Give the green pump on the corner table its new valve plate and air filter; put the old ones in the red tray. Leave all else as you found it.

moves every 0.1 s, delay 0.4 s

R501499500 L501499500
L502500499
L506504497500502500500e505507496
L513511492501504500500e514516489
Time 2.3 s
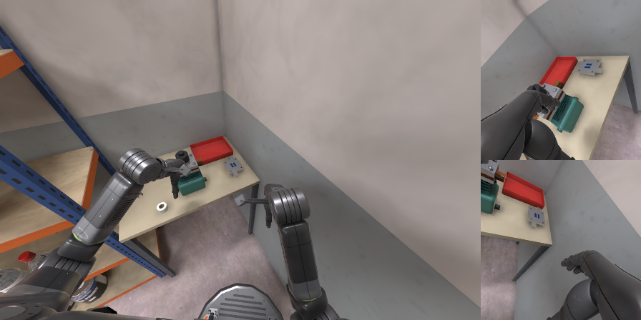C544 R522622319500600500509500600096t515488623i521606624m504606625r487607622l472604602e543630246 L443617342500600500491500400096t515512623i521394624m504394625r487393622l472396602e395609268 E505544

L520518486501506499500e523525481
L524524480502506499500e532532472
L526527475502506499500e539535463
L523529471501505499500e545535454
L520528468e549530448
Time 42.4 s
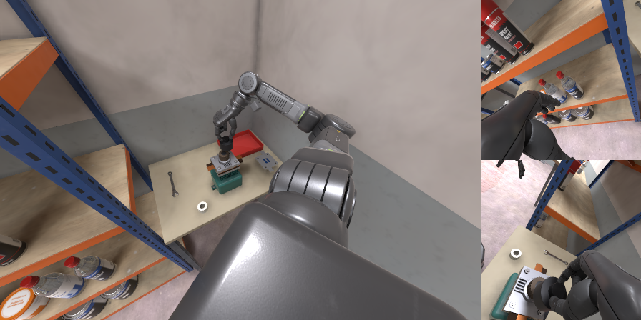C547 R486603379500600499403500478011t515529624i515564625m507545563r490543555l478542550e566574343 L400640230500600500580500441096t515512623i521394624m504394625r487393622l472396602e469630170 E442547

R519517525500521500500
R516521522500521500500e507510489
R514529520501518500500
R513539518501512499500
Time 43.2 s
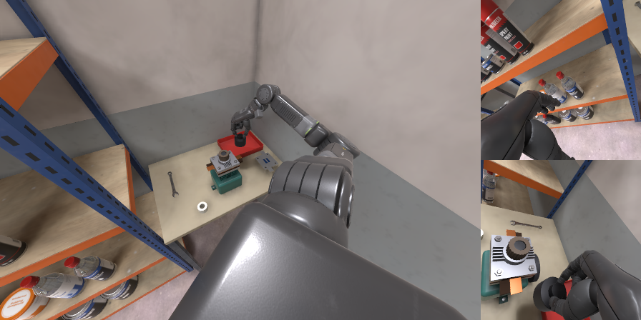C547 R499618396500600500403500526011t515529624i515564625m507545563r490543555l478542550e571585335 L400640230500600500580500441096t515512623i521394624m504394625r487393622l472396602e469630170 E442547

R499557500
R499555499
R499545499
R499534499
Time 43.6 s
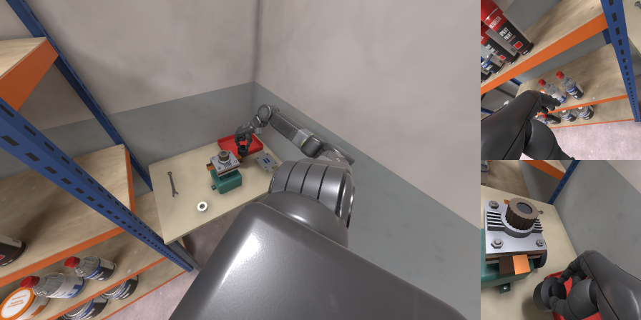C547 R501640399501600499404501528011t515529624i515564625m507545563r490543555l478542550e568592332 L400640230500600500580500441096t515512623i521394624m504394625r487393622l472396602e469630170 E442547

R499521500501500500500
R499512500
R499505500t504522493
R499502499t504521493i504479492
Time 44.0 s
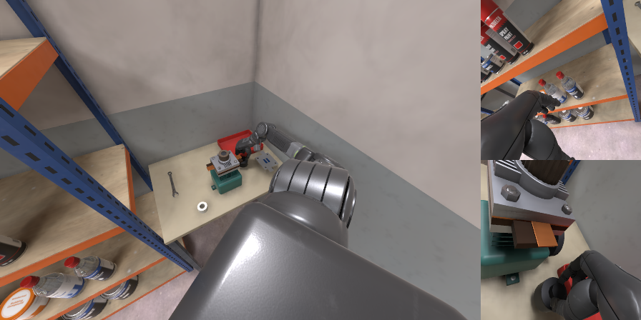C547 R501660398501600499404501528011t513529624i515564625m507545563r490543555l478542550e563599329 L400640230500600500580500441096t515512623i521394624m504394625r487393622l472396602e469630170 E442547

Rt502510497i502490497
Rt499500500i499500500
Rt499499500i499501500
Rt499499500i499502500
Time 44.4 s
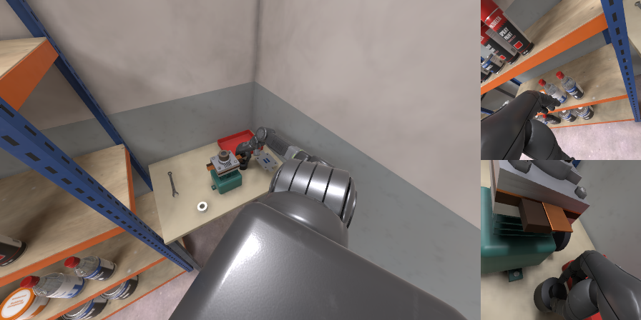C547 R501663399500600500404500528011t514528624i515564625m507545563r490543555l478542550e562601329 L400640230500600500580500441096t515512623i521394624m504394625r487393622l472396602e469630170 E442547

R499499500t499499500i500502500
Rt500497500i500503500
Rt501492500i500508500m500499505r500499502l500499501
Rt501491500i500509500m500499506r500498506l501498505
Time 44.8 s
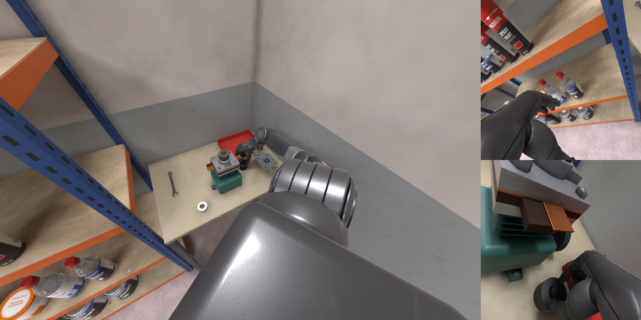C547 R501663399500600500404500528015t513526624i515567626m507545563r490543555l478542550e562601329 L400640230500600500580500441096t515512623i521394624m504394625r487393622l472396602e469630170 E442547

Rt501494500m499500507r500498504l500498504
Rt501497500m499500506r500498507l501498506
Rm500500505
Rt501500500r500499505l501499504
Rm500500502r500500502
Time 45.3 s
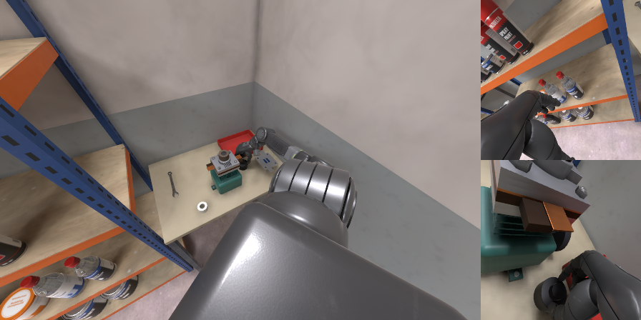C547 R501663399500600500404500528027t514518624i515576626m507544569r490541560l478540554e562601329 L400640230500600500580500441096t515512623i521394624m504394625r487393622l472396602e469630170 E442547

hold
Rr500500501
hold
hold
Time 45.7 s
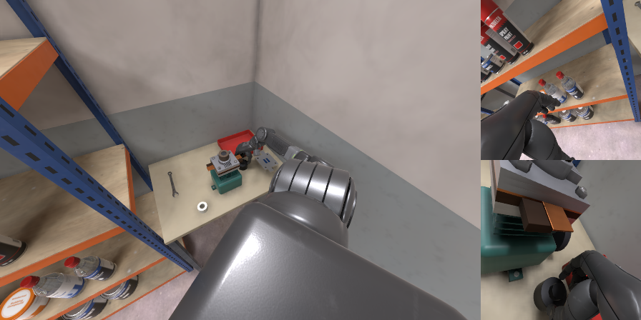C547 R501662399500600500404500528028t515517624i515577626m506544574r490540566l479539559e562601329 L400640230500600500580500441096t515512623i521394624m504394625r487393622l472396602e469630170 E442547

R499487500
R499474500
R499457500
R498448498
R494442493
R489445487500501500500t500497500i500502500
R485454483500508500500t500492500i500508500
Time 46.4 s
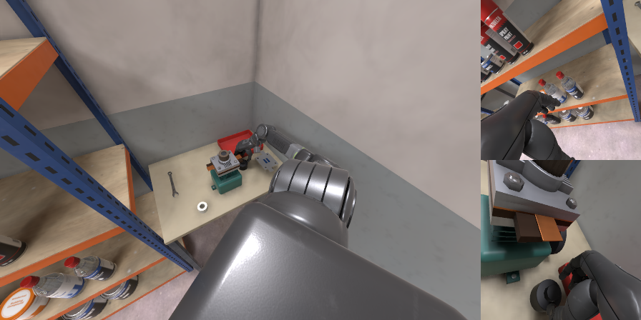C547 R501654398500600500404500528028t515517624i515577626m506544574r490540566l479539559e565598329 L400640230500600500580500441096t515512623i521394624m504394625r487393622l472396602e469630170 E442547

R483465482500515500500t500491500i500508500
R482473480499520500500
R480476478499521500500
R478477475500521500500
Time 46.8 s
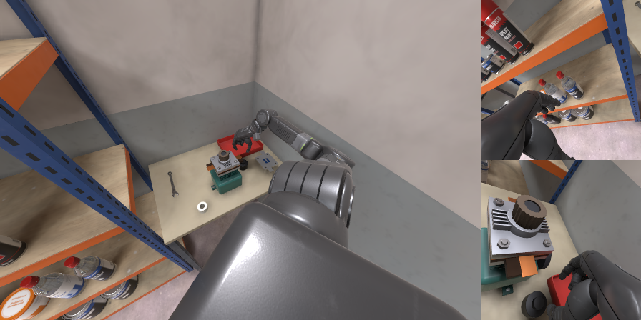C547 R498632394500600501406500534035t515513624i515581626m506544574r490540566l479539559e570591330 L400640230500600500580500441096t515512623i521394624m504394625r487393622l472396602e469630170 E442547

R477478473500521500500
R477479474500521501500
R479481476499521501500
R481484478499519500500
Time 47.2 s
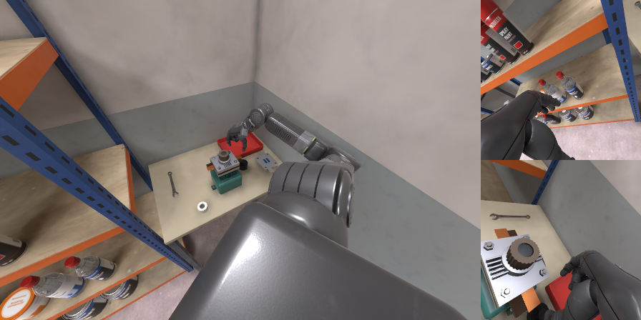C547 R491624386501600500417500555041t515508624i515585626m506544574r490540566l479539559e572591329 L400640230500600500580500441096t515512623i521394624m504394625r487393622l472396602e469630170 E442547

R482486480500516500500e490494514
R485491484500510500500
R488496487
hold
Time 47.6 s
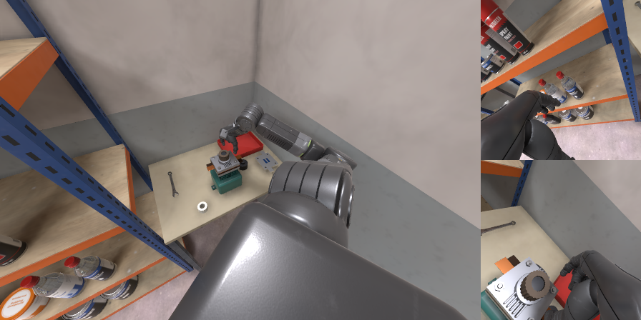C547 R484617377500600500435500576041t515508624i515585626m506544574r490540566l479539559e569592331 L400640230500600500580500441096t515512623i521394624m504394625r487393622l472396602e469630170 E442547

R497500497
hold
hold
R498506500
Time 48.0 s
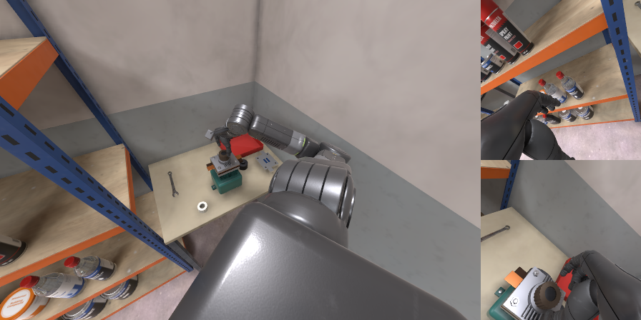C547 R480614372500600500442500581041t515508624i515585626m506544574r490540566l479539559e567590334 L400640230500600500580500441096t515512623i521394624m504394625r487393622l472396602e469630170 E442547

R498513500
R498517499499501499500
R498514499
R499508500
R499503500
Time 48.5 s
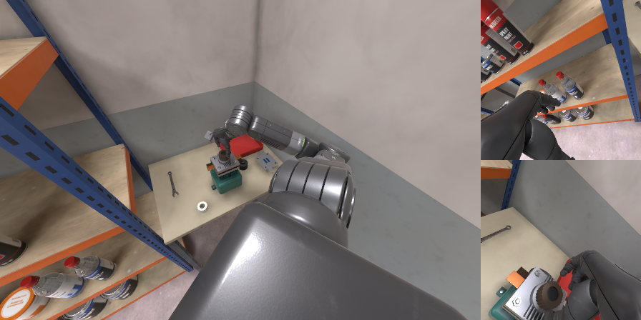C547 R480618372500600500441500581041t515508624i515585626m506544574r490540566l479539559e567591334 L400640230500600500580500441096t515512623i521394624m504394625r487393622l472396602e469630170 E442547

hold
hold
Rt500507500i500496500
hold
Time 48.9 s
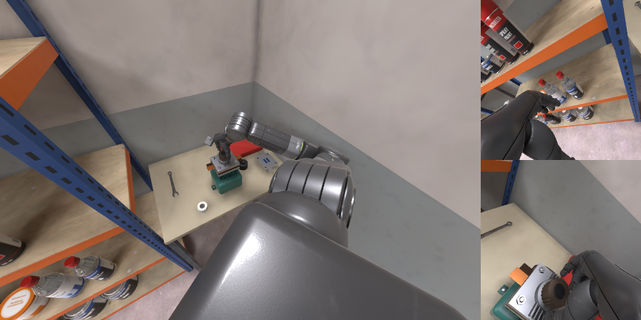C547 R480621372500600499442501582041t515508624i515585626m506544574r490540566l479539559e567592332 L400640230500600500580500441096t515512623i521394624m504394625r487393622l472396602e469630170 E442547

Ri500496500
Rt500504500i500495500
Ri500495500
Rt500503500i500495500
Rt500504500i500494500
Rt500499500i500494500
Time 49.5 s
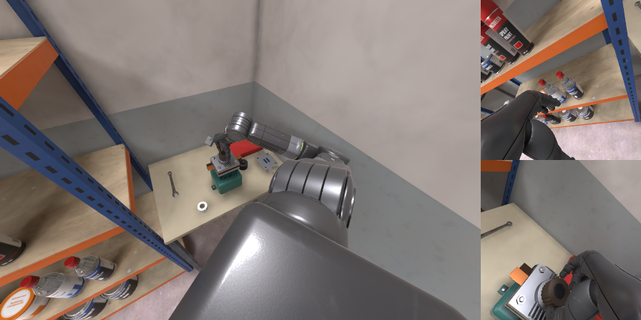C547 R480621372500600499442501582033t515515624i515581626m506544574r490540566l479539559e567592332 L400640230500600500580500441096t515512623i521394624m504394625r487393622l472396602e469630170 E442547

Ri500494500
Rt501504499i501496499
Rt501511499i501494499m500500498r500500497l500501498
Rt501512498i501494498m500500497l501500497
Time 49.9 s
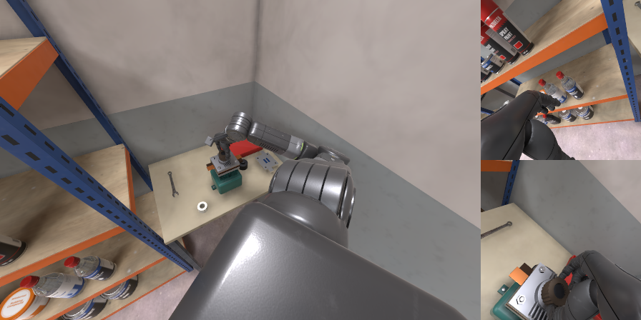C547 R480621372500600499442501582028t514517625i515575626m506544574r490540566l479539559e567592333 L400640230500600500580500441096t515512623i521394624m504394625r487393622l472396602e469630170 E442547

Rt501511499i501492499m500500497r500500497l501500497
Ri500491499m500500497r500500497l501501497
R498498499t500509499m500500497r500500497l501500498
R498496500m500500497r500500497l500500498
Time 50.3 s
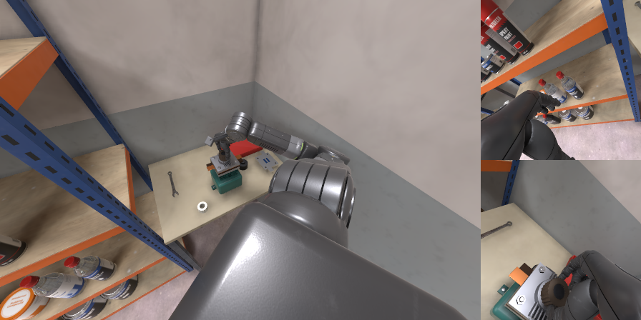C547 R480621372500600499442501582027t515517624i515573626m506544573r490540565l479539558e567592332 L400640230500600500580500441096t515512623i521394624m504394625r487393622l472396602e469630170 E442547

R498493500i501490498m500500497r500500497l500500498
R499490500
R499488500m500500497r500501497l500501498
R499487500
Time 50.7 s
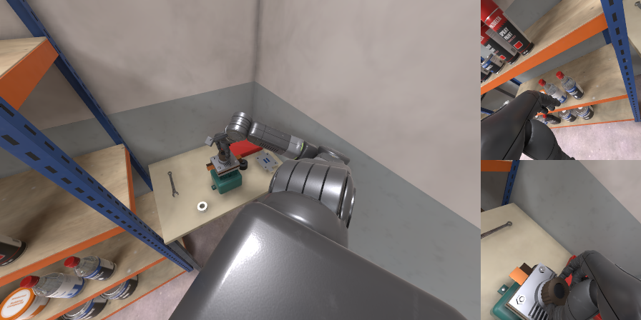C547 R479620372500600499442501582026t515518624i515573626m506544569r490540561l479539555e567592333 L400640230500600500580500441096t515512623i521394624m504394625r487393622l472396602e469630170 E442547

R498486500m500500497
R498486499
R499489499m500501498r499501499l500501499
R499494500
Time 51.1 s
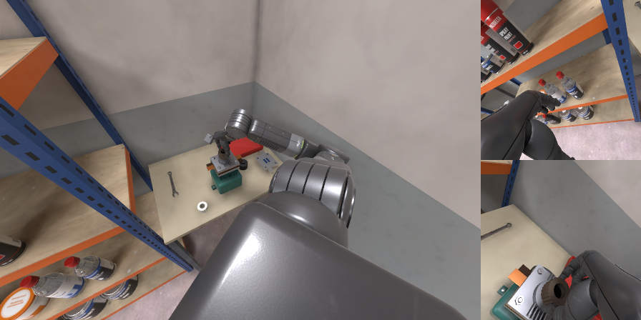C547 R480616372500600499442501582026t515518624i515573626m506544565r490541558l479540552e567591334 L400640230500600500580500441096t515512623i521394624m504394625r487393622l472396602e469630170 E442547

hold
R498499500r500502499
hold
R498498501
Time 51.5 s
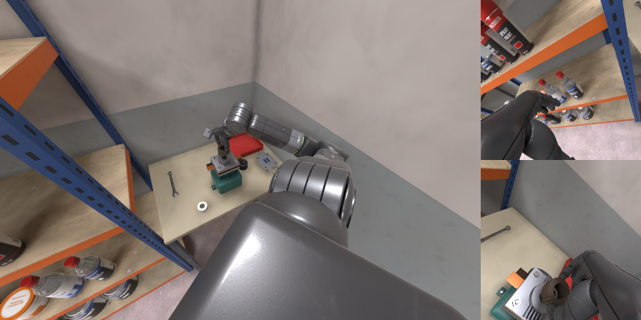C547 R480612372500600499442501582026t515518624i515573626m506544563r490541557l478541551e566589335 L400640230500600500580500441096t515512623i521394624m504394625r487393622l472396602e469630170 E442547

R496492508
R494487518
R493495534501502500500
R494509545500504500500
R496523552500507500500
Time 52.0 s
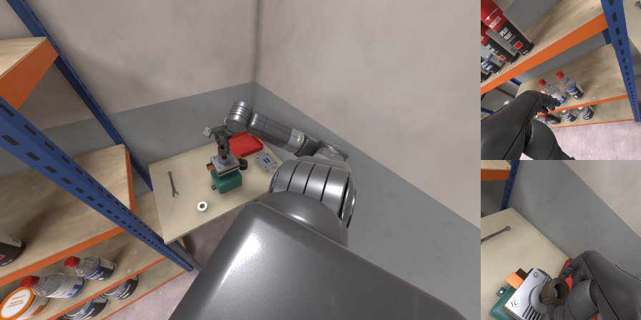C547 R479612372500600499442501582026t515518624i515573626m506545563r490543556l478541551e566589336 L400640230500600500580500441096t515512623i521394624m504394625r487393622l472396602e469630170 E442547

R497529552500508500500
R499533549501508500500
R500536548501509500500t499509499i502491498
R502538545501509500500
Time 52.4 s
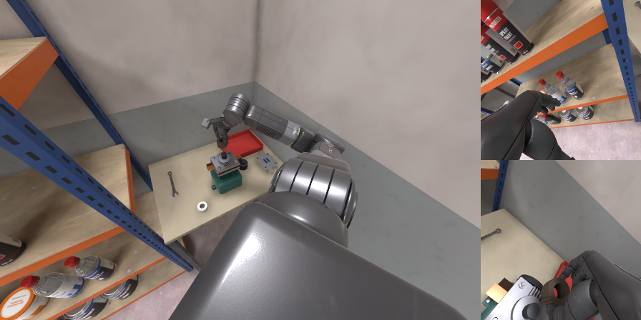C547 R477612386500600499445501583026t515518624i515573626m506545563r490543556l478541551e561585341 L400640230500600500580500441096t515512623i521394624m504394625r487393622l472396602e469630170 E442547

R504540544501509501500
R507544539501510500500
R509546535501511500500
R511548531501512500500
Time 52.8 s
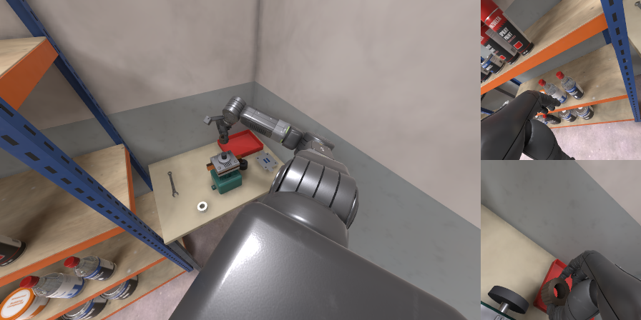C547 R478625405501600499455501589027t514517624i515573625m506545563r490543556l478541551e554589343 L400640230500600500580500441096t515512623i521394624m504394625r487393622l472396602e469630170 E442547

R511544527501511500500
R508536518501508500500
R504526510
R502514503
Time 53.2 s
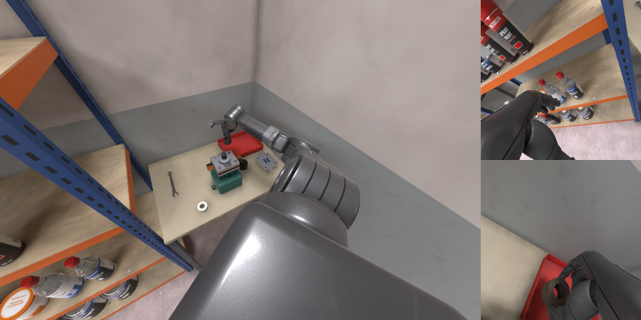C547 R481642420500600499467501594027t514517624i516573625m506545563r490543556l478541551e544595343 L400640230500600500580500441096t515512623i521394624m504394625r487393622l472396602e469630170 E442547

hold
R500500499t502510499
hold
hold
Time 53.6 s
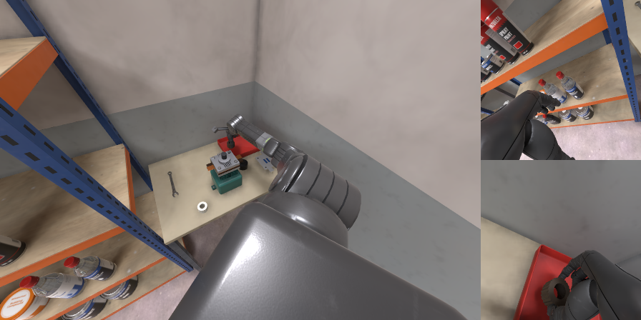C547 R484655427500600499476501597027t514517624i516573625m506545563r490543556l478541551e539598342 L400640230500600500580500441096t515512623i521394624m504394625r487393622l472396602e469630170 E442547

hold
hold
hold
hold
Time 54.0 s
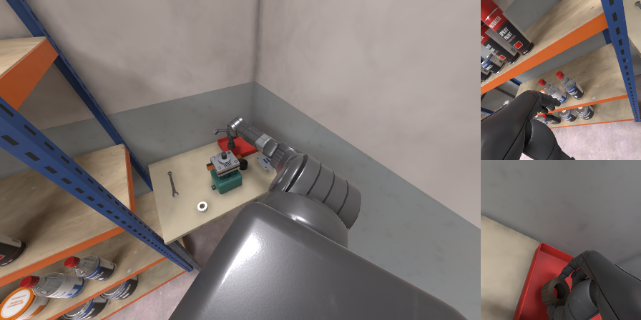C547 R484656427500600500476500597027t515517625i516573625m506545563r490543556l478541551e539598342 L400640230500600500580500441096t515512623i521394624m504394625r487393622l472396602e469630170 E442547

R499510499
R499521499
R498527499
R499522500
R499515500
R499509499
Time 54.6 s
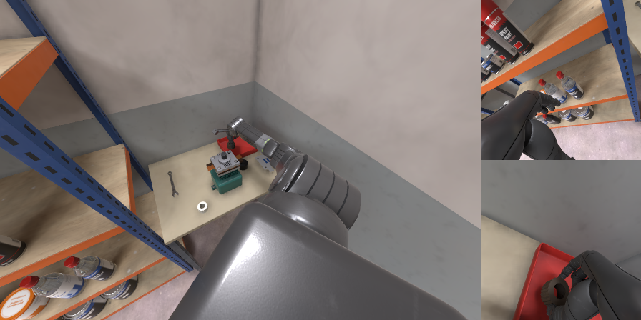C547 R484660427500600499476500597027t515518625i516573625m506545563r490543556l478541551e537599341 L400640230500600500580500441096t515512623i521394624m504394625r487393622l472396602e469630170 E442547

R499504499501500500500
Rt500507499i500493499
Rt500502500i500498500
Rt500499500i500501500
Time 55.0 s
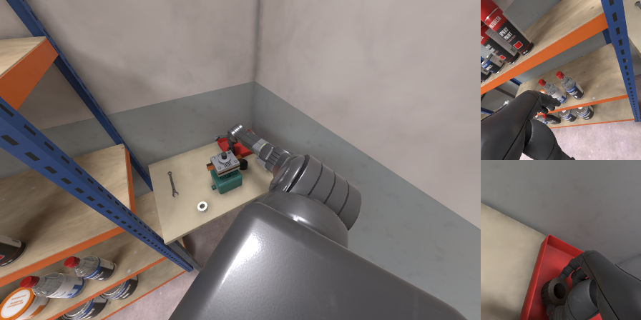C547 R484666427500600499476500597027t515518625i516573625m506545563r490543556l478541551e534601340 L400640230500600500580500441096t515512623i521394624m504394625r487393622l472396602e469630170 E442547

Rt500499500
Rt500498500i500502500
Rt500498500i500502500
Rt500495500i500506500m500500502r500499501l500499501
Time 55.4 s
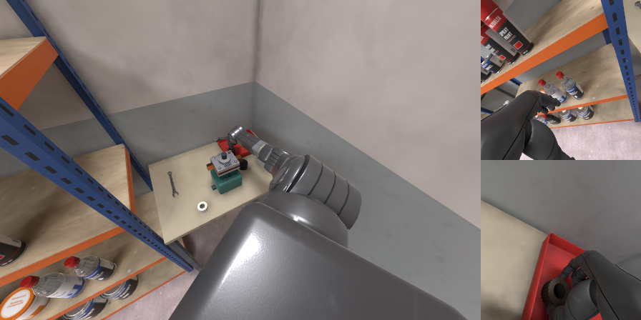C547 R484667427500600500476500597029t515516625i515574625m506545563r490543556l478541551e534602340 L400640230500600500580500441096t515512623i521394624m504394625r487393622l472396602e469630170 E442547

Rt500493500i500509500m500499506r500499502l501498503
Ri500508500r500498506l501498505
Rm500500506r500499504
Rm500500506r500497504
